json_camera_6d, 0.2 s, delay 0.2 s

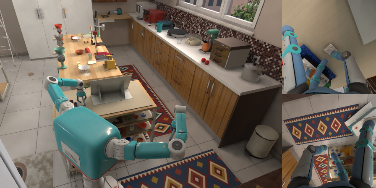R 254 287 1379, -4 82 57, -82 -35 45, 17, tips 0 -16 123, 95 0 110, 0 15 123, -96 0 108. L -591 73 1893, -5 83 56, 84 -27 47, 16, tips 0 15 123, 96 0 109, 0 -15 123, -96 0 108. Base. Camera 1202, 4 -83 -56
{"right": {"position": [0.254, 0.287, 1.379], "rotation": [-0.571, 0.450, -0.686, -0.820, -0.351, 0.452], "gripper": 0.017, "thumb": [0.000, -0.016, 0.123], "index": [0.095, 0.000, 0.110], "middle": [0.000, 0.015, 0.123], "ring": [-0.096, 0.000, 0.108]}, "left": {"position": [-0.591, 0.073, 1.893], "rotation": [-0.540, -0.494, 0.681, 0.840, -0.272, 0.469], "gripper": 0.016, "thumb": [0.000, 0.015, 0.123], "index": [0.096, 0.000, 0.109], "middle": [0.000, -0.015, 0.123], "ring": [-0.096, 0.000, 0.108]}, "base": [0.000, 0.000, 0.000]}

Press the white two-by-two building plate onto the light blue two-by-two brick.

{"right": {"position": [0.254, 0.286, 1.379], "rotation": [-0.571, 0.451, -0.686, -0.820, -0.350, 0.452], "gripper": 0.018, "thumb": [0.000, -0.016, 0.123], "index": [0.097, 0.000, 0.108], "middle": [0.000, 0.016, 0.123], "ring": [-0.096, 0.000, 0.109]}, "left": {"position": [-0.586, 0.089, 1.906], "rotation": [-0.540, -0.494, 0.682, 0.840, -0.272, 0.469], "gripper": 0.016, "thumb": [0.000, 0.015, 0.123], "index": [0.095, 0.000, 0.109], "middle": [0.000, -0.015, 0.123], "ring": [-0.096, 0.000, 0.109]}, "base": [0.000, 0.000, 0.000]}
